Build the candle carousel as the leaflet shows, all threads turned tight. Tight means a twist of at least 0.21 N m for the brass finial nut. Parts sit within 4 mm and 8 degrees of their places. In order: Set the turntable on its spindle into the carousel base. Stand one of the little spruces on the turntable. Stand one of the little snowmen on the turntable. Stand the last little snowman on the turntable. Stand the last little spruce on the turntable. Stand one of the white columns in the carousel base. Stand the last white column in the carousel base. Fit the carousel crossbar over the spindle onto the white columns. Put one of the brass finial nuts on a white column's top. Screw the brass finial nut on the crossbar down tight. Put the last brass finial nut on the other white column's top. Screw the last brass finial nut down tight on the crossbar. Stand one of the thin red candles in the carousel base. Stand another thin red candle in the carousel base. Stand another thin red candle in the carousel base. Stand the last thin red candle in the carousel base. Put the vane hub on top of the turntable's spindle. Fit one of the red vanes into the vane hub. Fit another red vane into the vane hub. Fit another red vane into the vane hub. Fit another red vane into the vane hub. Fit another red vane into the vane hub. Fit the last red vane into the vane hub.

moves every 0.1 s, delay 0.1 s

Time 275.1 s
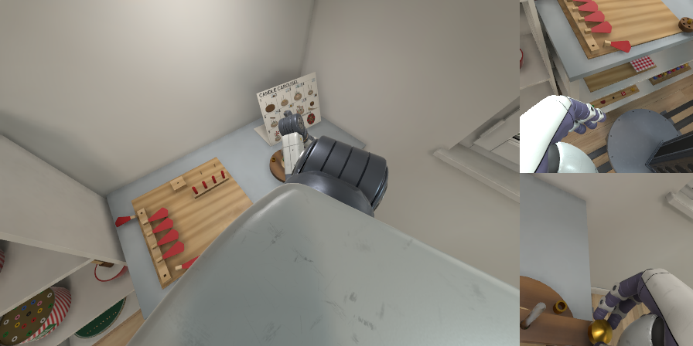C555 R552649378500600500598500518018t511532623i525564625m505565625r490543556l478542551e532634297 L434630174568574501541463417096t515512623i521394624m504394625r487393622l472396602e480589111 E442555

Rt507514496i498493498m500493497
Rt499500500i500501500m500501500r500499500
Rt500498500i500502500m500502500
Rt500496500i500504500m500504500
Rt502494500i499505500m500506500r500499502l500499502
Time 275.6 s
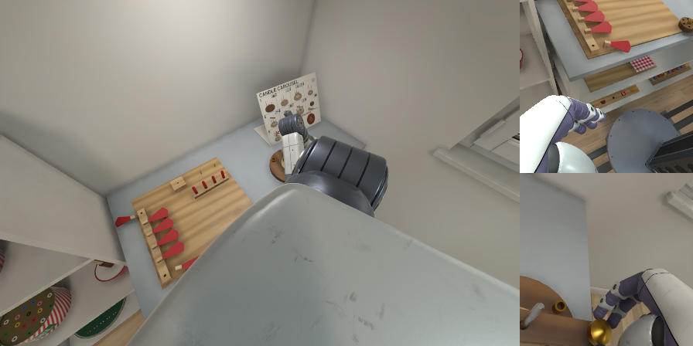C555 R552649378500600500598500518022t510529624i525567625m505566625r490542556l478542551e532634297 L434630174568574501541463417096t515512623i521394624m504394625r487393622l472396602e480589111 E442555

Rt504493500i499505500m501503500r500497503l501498503
Rt504496500i499501500r500499506l501498506
Rl500499504
R500499500500491500500r500499503e512500494
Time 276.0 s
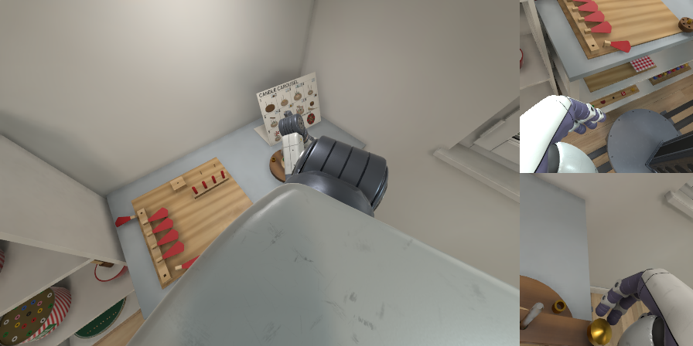C555 R552649378500600500598500517032t514523624i524571625m506570625r490540561l479540555e532635297 L434630174568574501541463417096t515512623i521394624m504394625r487393622l472396602e480589111 E442555

R500497500500476500500r500500502l500500502
R501497500500465500500r500500502
R501499499500462500500r500501503l501499503
R500501499500472500500t501503500i500496500m500496500
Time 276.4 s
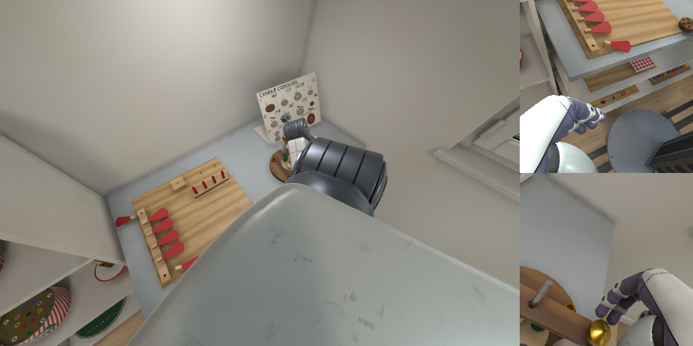C555 R552648378500600500586500550032t514523624i524570625m506570625r490540564l478540558e540634291 L434630174568574501541463417096t515512623i521394624m504394625r487393622l472396602e480589111 E442555

R500501499500486500500
Ri500496500m500496500
Rt500503501i499501500m500496500
Rm500496500
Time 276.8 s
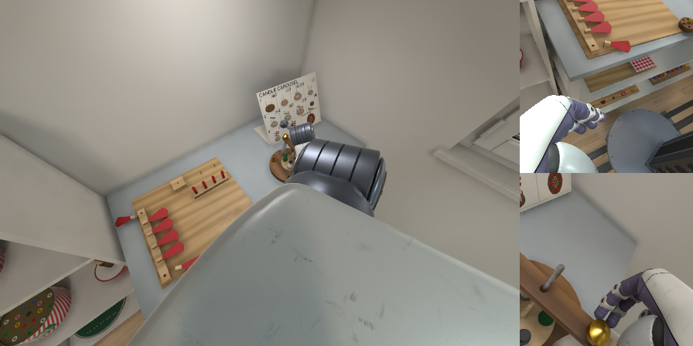C555 R552648378501600500575500566026t515526624i524567625m506566625r490540566l479539560e546633286 L434630174568574501541463417096t515512623i521394624m504394625r487393622l472396602e480589111 E442555

Rt500503500m500501500
Rt500505500m500501500
Rt500505500
Rt500505499i500497500m500495499l500500499
R500500501t501513496i500493498m500491497r500500497l500500498
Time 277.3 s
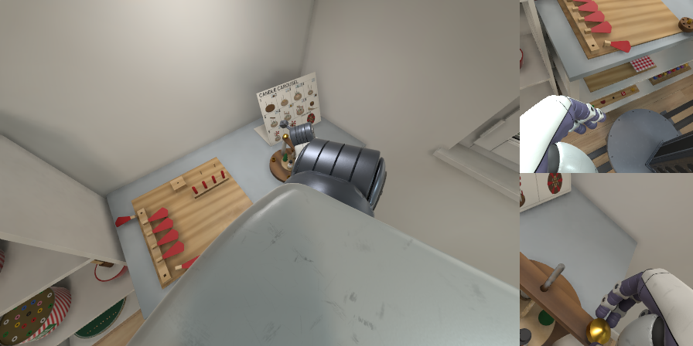C555 R552648378500600500575500566023t515529625i523569625m506566626r490540566l479539560e546633286 L434630174568574501541463417096t515512623i521394624m504394625r487393622l472396602e480589111 E442555

Rt502520492i499489497m499487495l501500497
Rt502522492r500500497
R500500500500504500500t503523492i499490498m499488496r500500497l501501497
R500500500500512500500r500500497
R500501501500518500500t504525491i498489497m500488495l501500498e486502512
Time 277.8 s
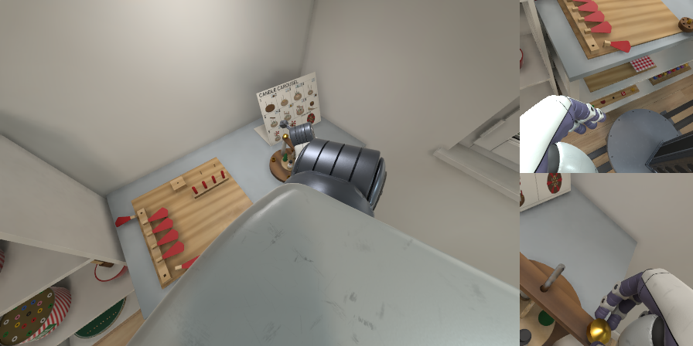C555 R552649378500600500577500564019t514530624i524566625m505564625r490540562l479539556e545634286 L434630174568574501541463417096t515512623i521394624m504394625r487393622l472396602e480589111 E442555

R499501501500519500500t505528489i498487496m500487494r500500497l500500498
R500501500500519500500t507530488m500486494l500500498
R500501500500519500500m500485493r500501497l500500498
R500501500500519500500t509529488l500501498
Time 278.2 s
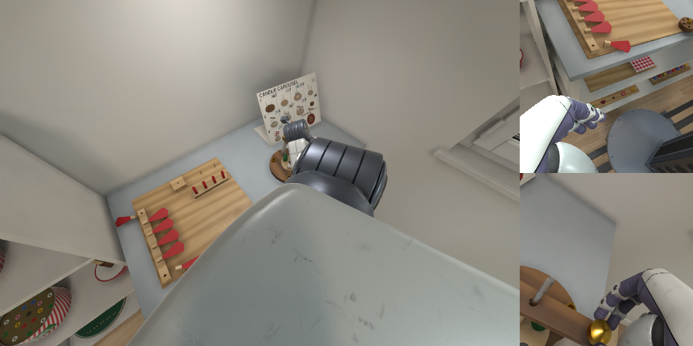C555 R552649378500600500590500543018t511531624i525565625m505563625r490540559l479539554e539634291 L434630174568574501541463417096t515512623i521394624m504394625r487393622l472396602e480589111 E442555

R500501501500519500500
R500500501499515500500t512528489i496487496r500501499
hold
Rt515528489m499484493l500501499
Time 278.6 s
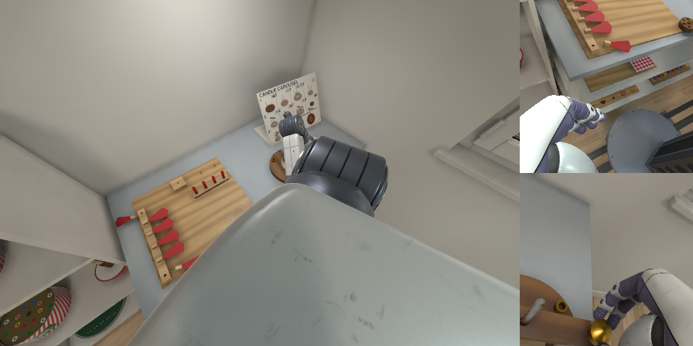C555 R552649378500600500598500520017t508532623i525565625m506564625r490541557l479540552e532635297 L434630174568574501541463417096t515512623i521394624m504394625r487393622l472396602e480589111 E442555

Rt516529488r499501499
hold
Rt511521493i498490497m500491496
Rt502506498i500497499m501499499r501500500
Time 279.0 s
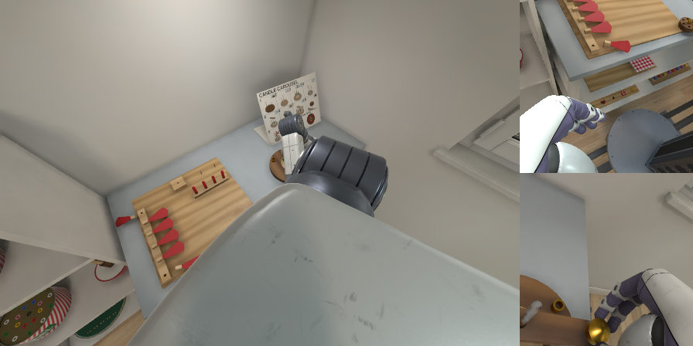C555 R552649378500600499598500518016t510532623i524566625m505560624r490542556l478541551e532635298 L434630174568574501541463417096t515512623i521394624m504394625r487393622l472396602e480589112 E442555

Rt498498500i500501500m501504501r501499501
Rt499496500i500503500m500505501
Rt500493500i500505500m500507500l500499501
Rt504492501i500507500m500508500r500498503l500499504
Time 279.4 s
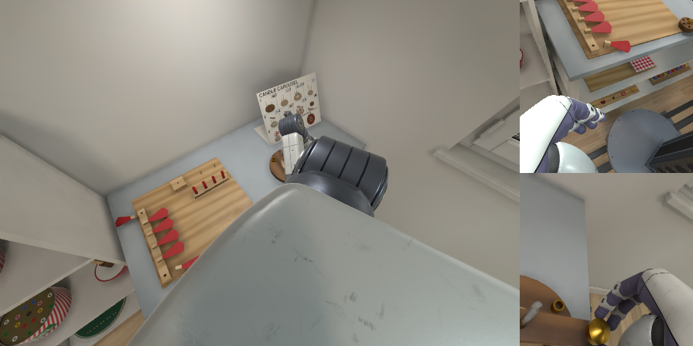C555 R552649378501600499598500518021t508530623i524568625m506564625r491542557l478541551e532634297 L434630174568574501541463417096t515512623i521394624m504394625r487393622l472396602e480589112 E442555

R500500500t505494501i500502500m501505500r500499506l500499503
Rt505497501i500499500l501499506
Rt503500500r499500503l500500503
Rr499500502l500500503
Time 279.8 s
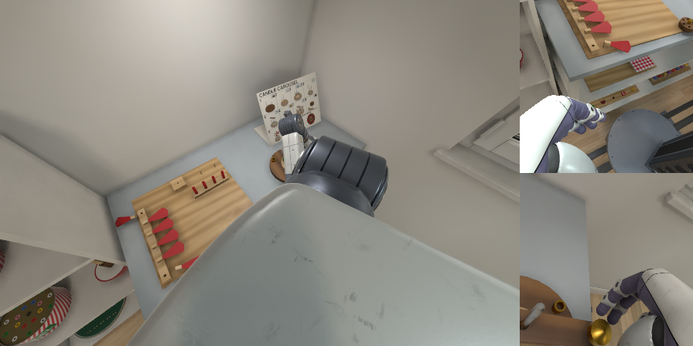C555 R552649378500600500598500518034t513522624i524572625m506571625r491540562l478540555e532634297 L434630174568574501541463417096t515512623i521394624m504394625r487393622l472396602e480589111 E442555

Rr500500502l500500502
Rt501500500r500500502
Rr500500502
Rt501500500m500499500l501499501
R500494500t501504500i500499500
R500483500t501514497i499494499m500494498r500500498l501500499
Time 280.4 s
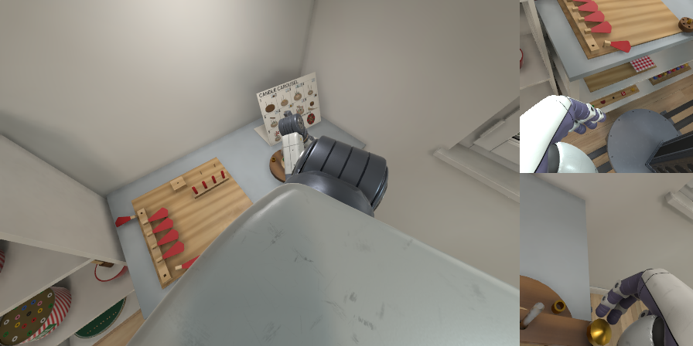C555 R552649378500600499598500518032t515523624i524570625m506571625r490540565l479539559e532634297 L434630174568574501541463417096t515512623i521394624m504394625r487393622l472396602e480589111 E442555

R493475500500497500500t500506499i499497499m500497499r500501500l500501500e504498510
R483475499499493500500t501514496i499492498m500492498r500501498l500501498e497499510
R468482499498487500500t499493502i501502501m500501502r500500502l500500501e487500504
R451494498497481499500e484502496
